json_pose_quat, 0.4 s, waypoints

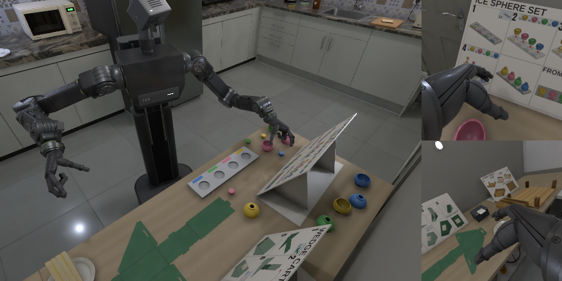R 506 -387 232, 59 60 -53, 71 -70 0, 81, tips 13 -11 103, 20 89 104, 5 90 105, -8 34 56, -18 33 50. L 533 411 89, 64 -44 -63, -57 -82 0, 77, tips 13 6 104, 20 -84 105, 5 -85 105, -8 -34 56, -18 -32 50. Base. Camera 1115 -247 796, -68 35 -65, 46 89 0
{"right": {"position": [0.506, -0.387, 0.232], "rotation": [0.187, -0.807, -0.339, -0.446], "gripper": 0.081, "thumb": [0.013, -0.011, 0.103], "index": [0.020, 0.089, 0.104], "middle": [0.005, 0.090, 0.105], "ring": [-0.008, 0.034, 0.056], "little": [-0.018, 0.033, 0.050]}, "left": {"position": [0.533, 0.411, 0.089], "rotation": [0.127, 0.862, -0.271, 0.409], "gripper": 0.077, "thumb": [0.013, 0.006, 0.104], "index": [0.020, -0.084, 0.105], "middle": [0.005, -0.085, 0.105], "ring": [-0.008, -0.034, 0.056], "little": [-0.018, -0.032, 0.050]}, "base": [0.000, 0.000, 0.000]}

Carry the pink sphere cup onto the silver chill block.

{"right": {"thumb": [0.013, -0.010, 0.103], "little": [-0.018, 0.033, 0.051]}, "left": {"position": [0.482, 0.405, 0.064], "ring": [-0.009, -0.034, 0.056], "little": [-0.018, -0.032, 0.051]}}
